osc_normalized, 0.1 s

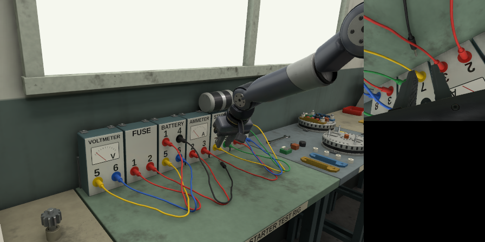R 629 29 96, 54 -7 -84, 13 99 0, 24. Base. Camera -78 557 423, 85 -44 -28, -45 -89 3

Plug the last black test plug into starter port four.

[-0.004, -0.018, -0.047, 0.003, 0.002, -0.024, 0.56, 0.000, 0.000, 0.000]
